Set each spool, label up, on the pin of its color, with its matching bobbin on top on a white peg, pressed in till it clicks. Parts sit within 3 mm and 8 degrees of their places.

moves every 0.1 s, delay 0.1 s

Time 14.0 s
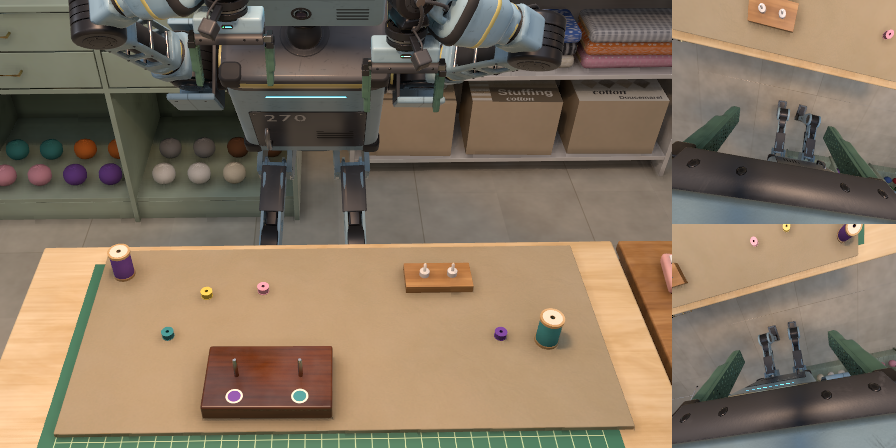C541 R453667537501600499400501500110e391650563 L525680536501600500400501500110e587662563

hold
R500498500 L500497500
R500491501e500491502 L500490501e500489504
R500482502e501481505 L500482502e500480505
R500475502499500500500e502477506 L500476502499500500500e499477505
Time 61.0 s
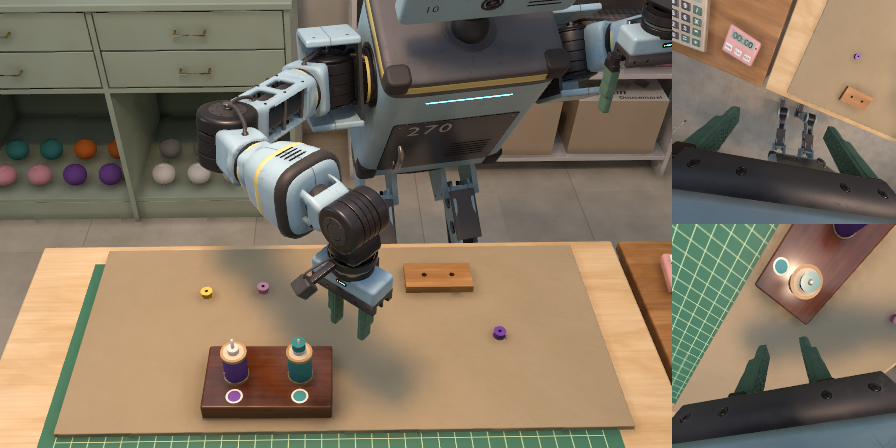C541 R505715441499600500422499563041e454669499 L615659506501600501402501480110e669641549

R548515514
R548515514
R547515515e525502490
R547515515e527500491
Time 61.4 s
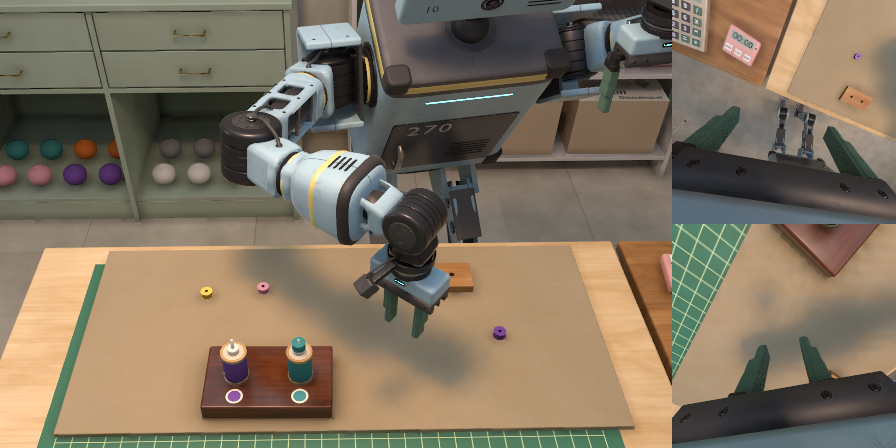C541 R526722447499600500422499563041e463671494 L615659506501600501402501480110e669641549

R547515514
R548515514
R547514514
R547515515
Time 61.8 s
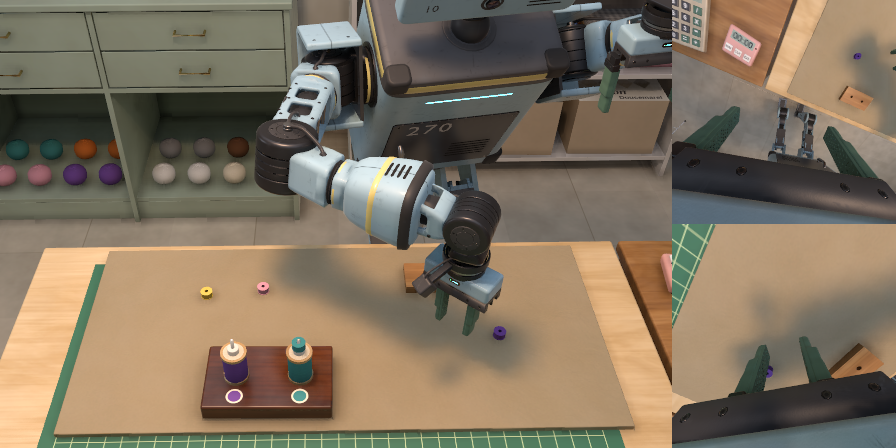C541 R547728454499600501422499563041e477672490 L615659506501600501402501480110e669641549

R545516514
R535516511
R524515508
R512509503
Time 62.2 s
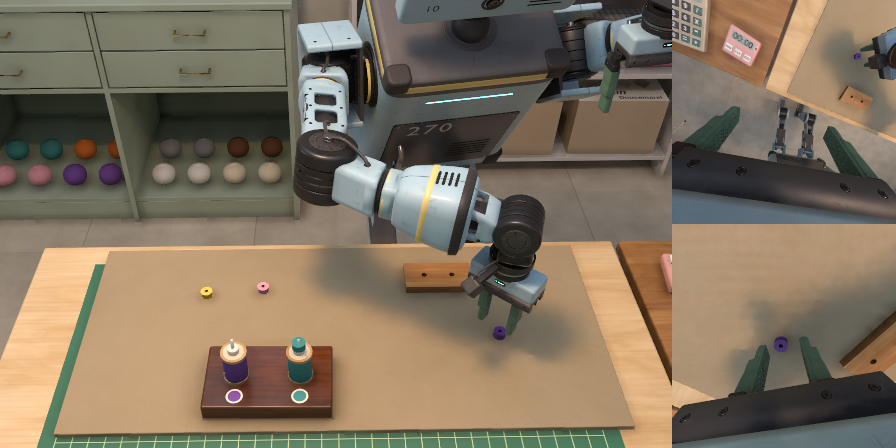C541 R565736460499600501422499563041e494677488 L615659506501600501402501480110e669641549

hold
R500500500
hold
R500501500
R499507499
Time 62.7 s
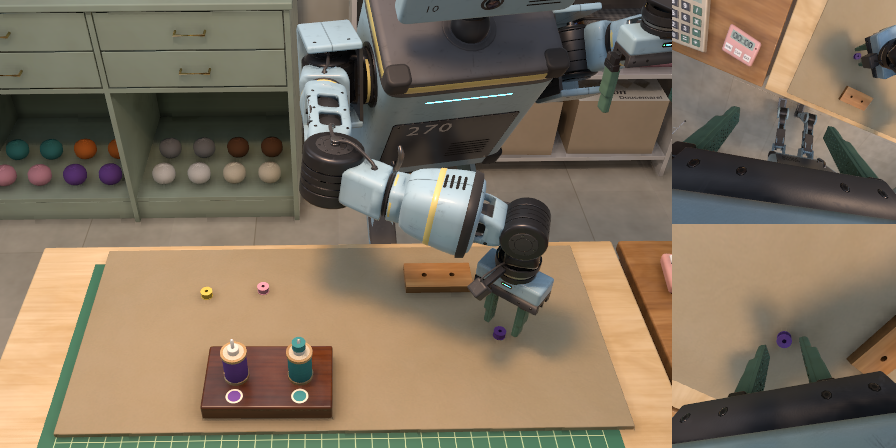C541 R566737460500600501422499563041e495677488 L615659507501600501402501480110e669641549

R497513499
R498513500
R499509500
R500505500
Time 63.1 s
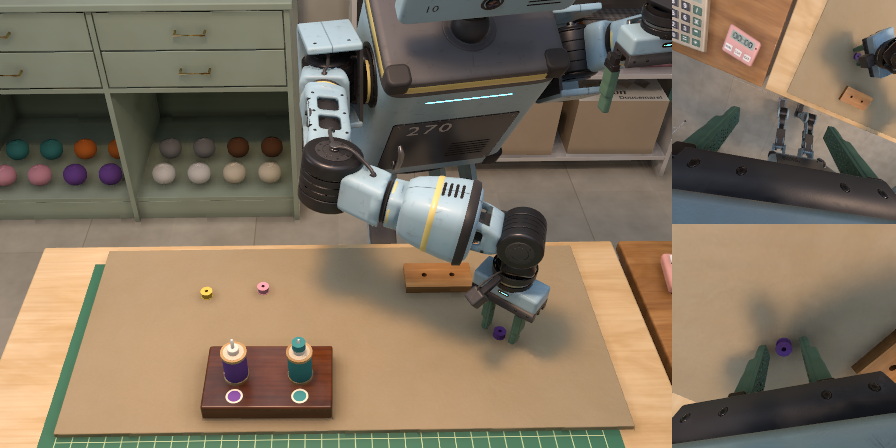C541 R566742460500600501422499563041e494679487 L615659506501600501402501480110e669641549

hold
hold
R500500500499500500472
hold
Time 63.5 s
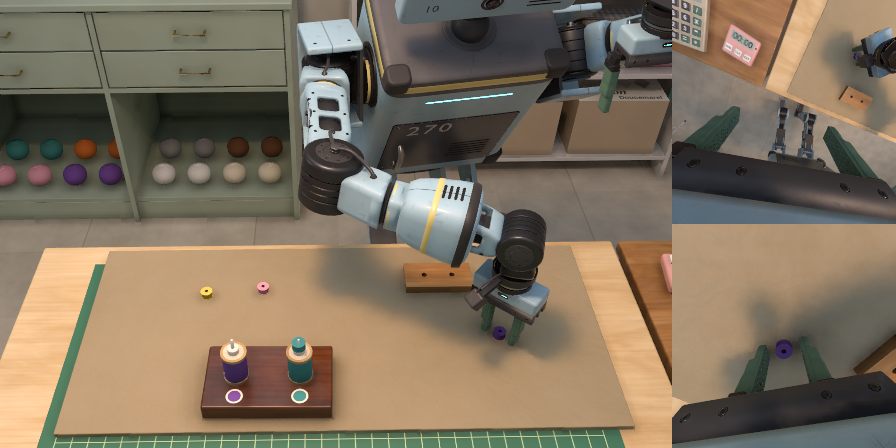C541 R566743460500600500422500563040e494680487 L615659506501600501402501480110e669641549

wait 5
R500500500500500500490
hold
hold
hold
hold
R500487500
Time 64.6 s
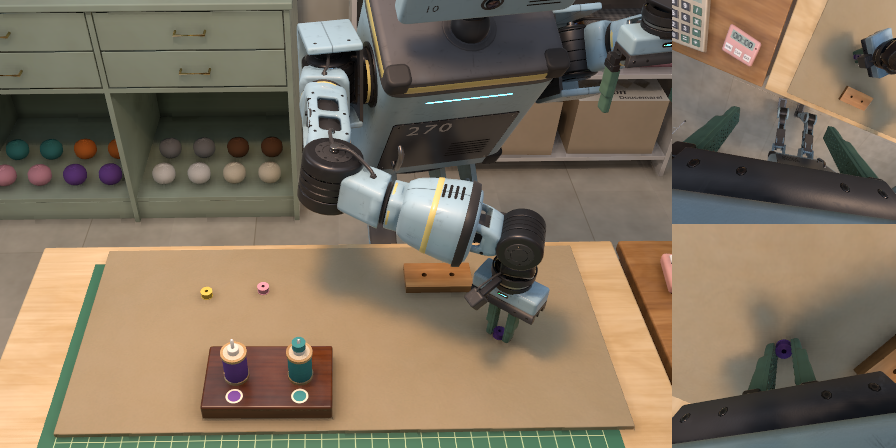C541 R566742460500600500422500563020e494680487 L615659507501600501402501480110e669641549

R498474499e499485501
R491469498e492481502
R481470496e483484502
R467475492501500500500e471488504
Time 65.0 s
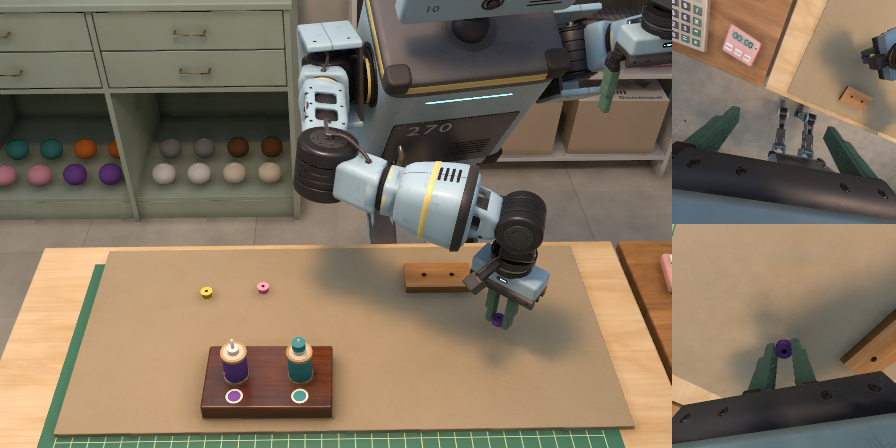C541 R563732459500600499422500563020e493675488 L615659507501600501402501480110e669641549

R455482489e463492505
R450486488e460494507
R450486488
R450486488
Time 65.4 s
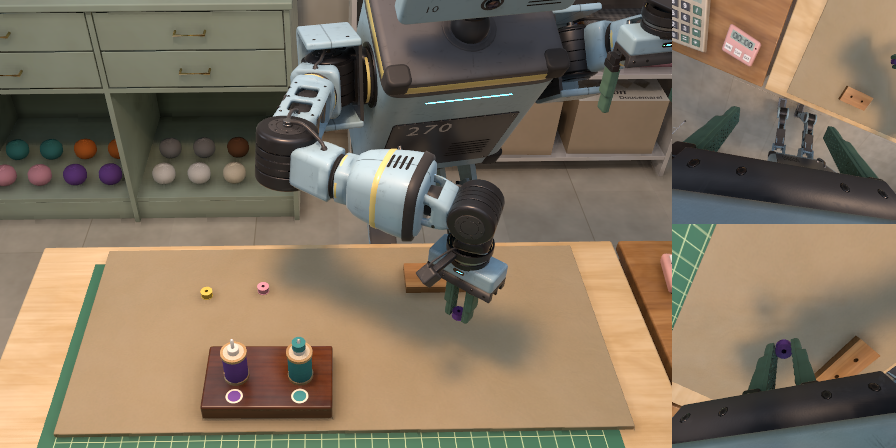C541 R540723454500600500422500563020e473670491 L615659507501600500402501480110e669640549

R450488489
R450487488
R450486488
R450486488
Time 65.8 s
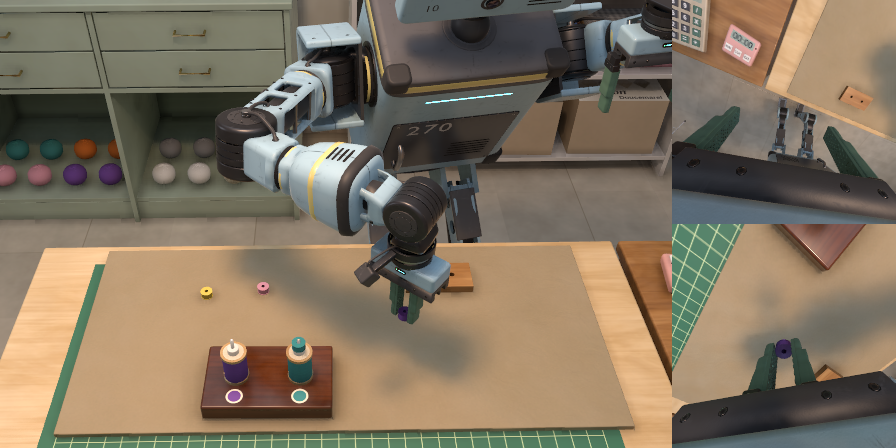C541 R518717448500600500422500563020e459670496 L615659506501600501402501480110e669640549

R450487488e475497514
R450487488e478496514
R450487488e481496513
R450487488
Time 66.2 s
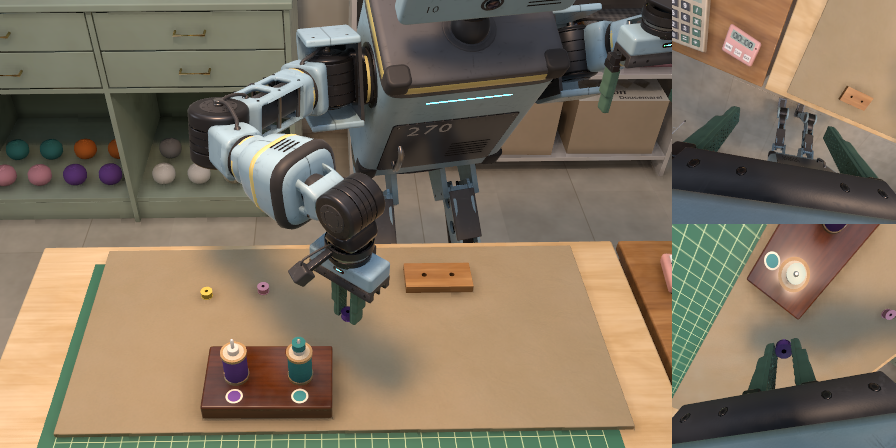C541 R498712444500600500422500563020e450669501 L615659506501600501402501480110e669641549

R450487488
R450487488
R450488488
R449494488
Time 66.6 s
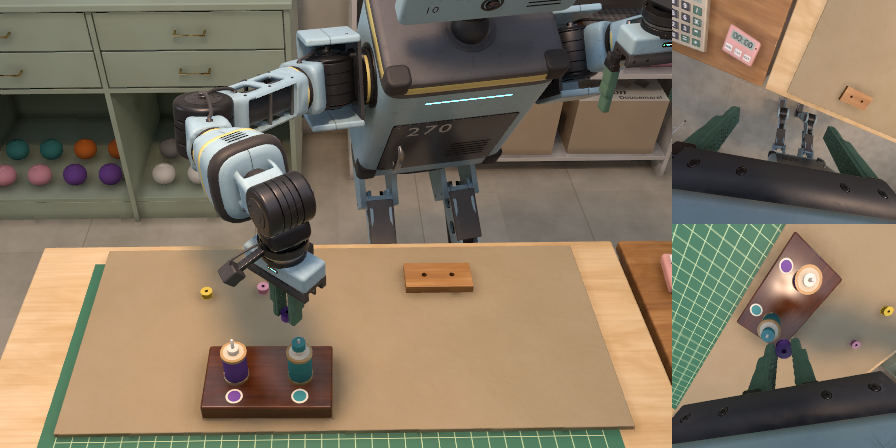C541 R473705437500600500422500563020e443668506 L615659507501600500402501480110e669641549

R452501488
R467513492
R483520496
R493514498
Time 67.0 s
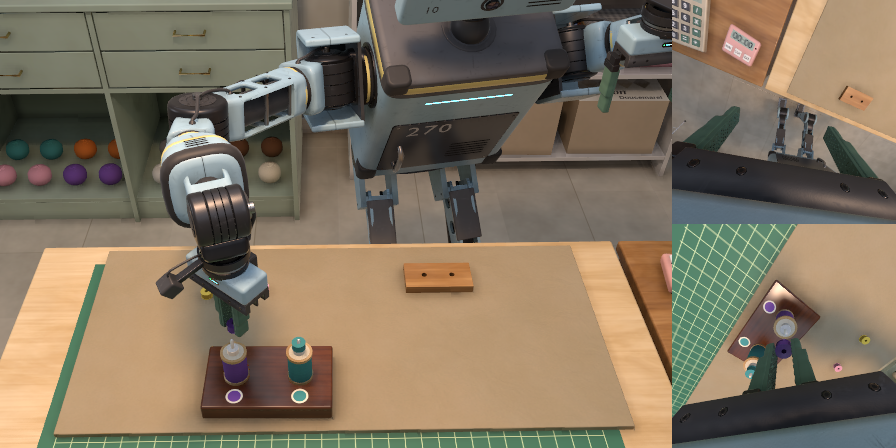C541 R458710434500600500422500563020e441671507 L615659506501600501402501480110e669641549

hold
hold
hold
R501504500
R501507501
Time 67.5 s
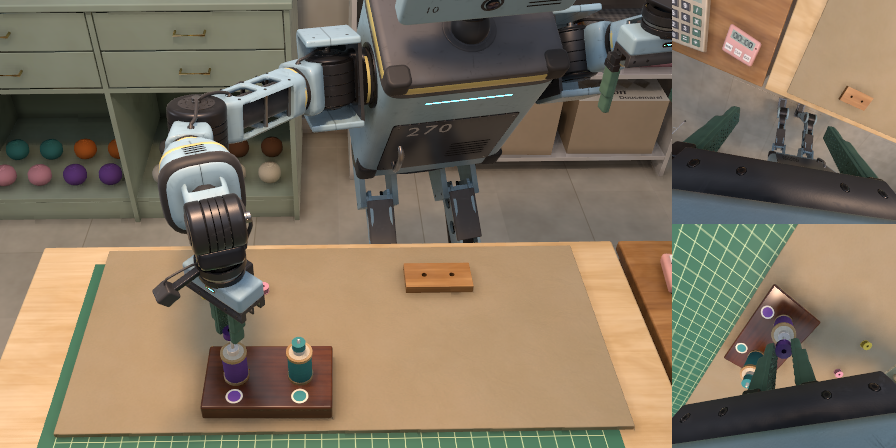C541 R458711434500600500422500563020e441671507 L615659507501600501402501480110e669641549

R500509501
R500510500e499500500
R500513500
R501513500
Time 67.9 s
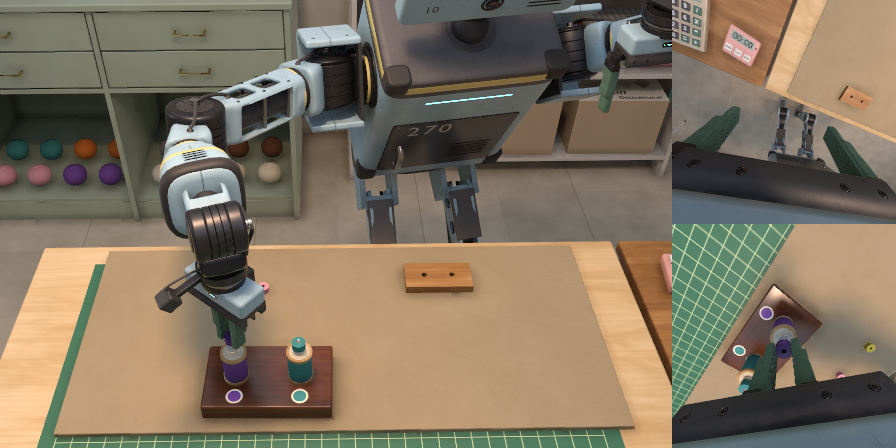C541 R458715434499600500422499563020e440672507 L615659507501600501402501480110e669641549

R500509500
hold
hold
R500501500500500500517
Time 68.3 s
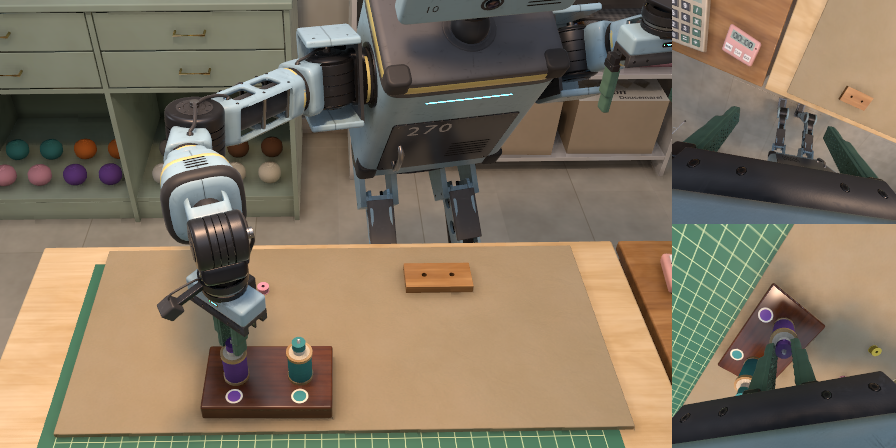C541 R458718434500600500422500563020e439673507 L615659507501600501402501480110e669641549

hold
hold
hold
R500491500
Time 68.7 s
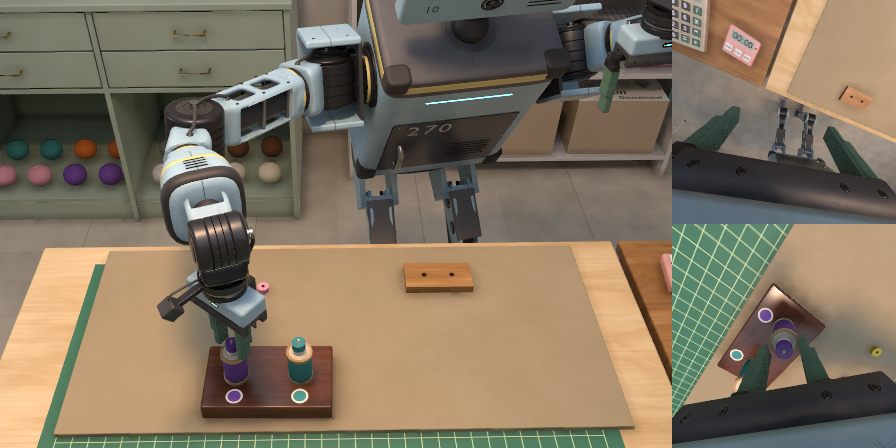C541 R458719434500600500422500563037e439674507 L615659506501600501402501480110e669641549

R500475500
R504465508
R509465522
R514474536
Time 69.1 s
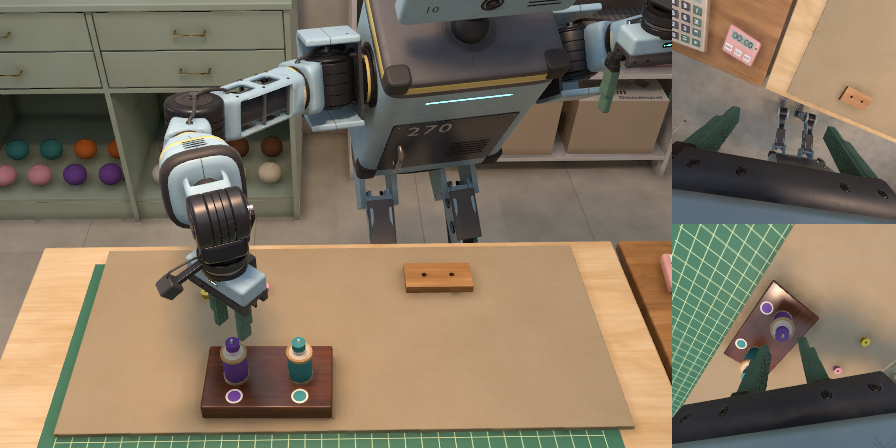C541 R459708436500600500422500563037e440670508 L615659506501600501402501480110e669641549

R518487546
R518496546
R515499538
R510499524
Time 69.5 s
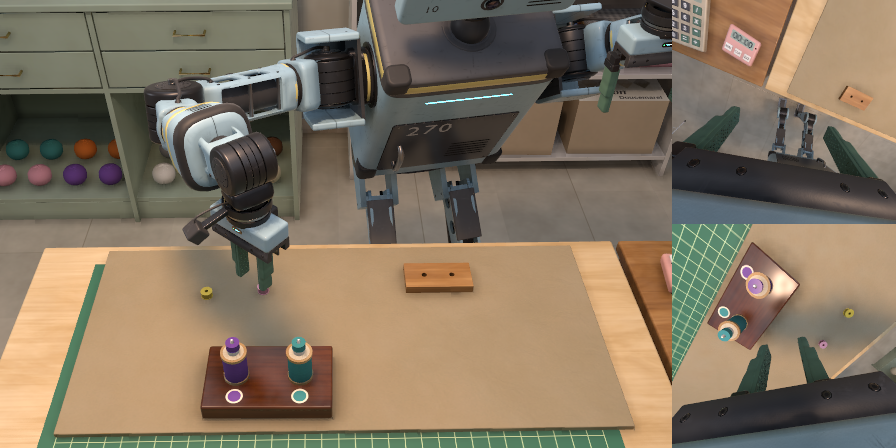C541 R466702455499600499422500563037e430670517 L615659507501600501402501480110e669641549

R504500510
R501501502e499498502
Re500497501
hold
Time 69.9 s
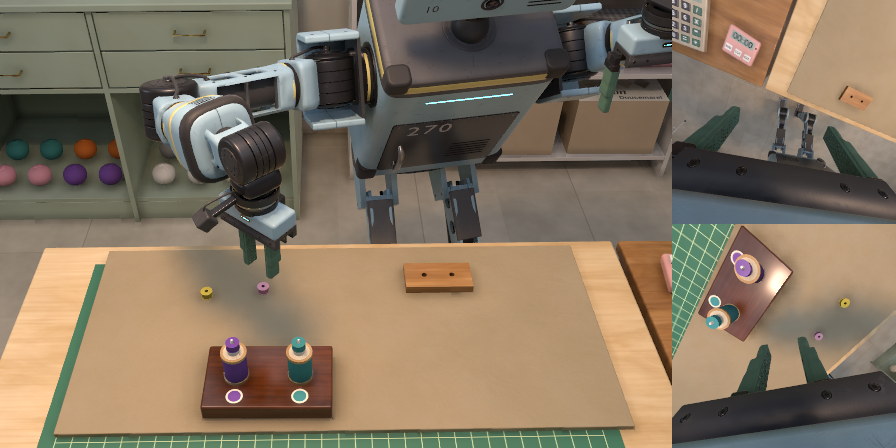C541 R468702459499600500422500563037e428670520 L615659506501600501402501480110e669641549

hold
hold
hold
hold
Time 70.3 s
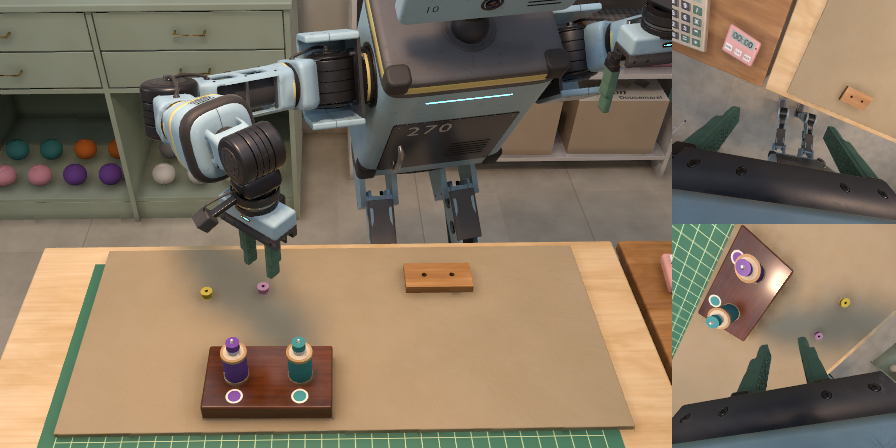C541 R468702459500600500422500563037e428670520 L615659506501600501402501480110e669641549

hold
hold
hold
hold
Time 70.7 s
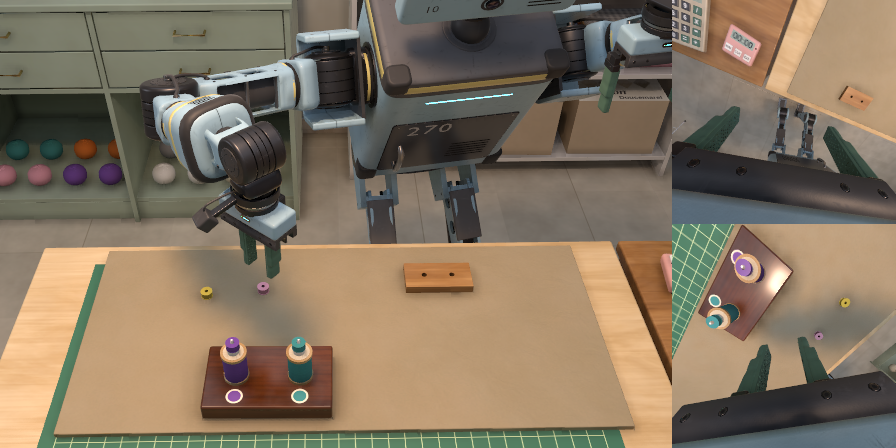C541 R468702459500600500422500563037e428670520 L615659507501600501402501480110e669641549

done
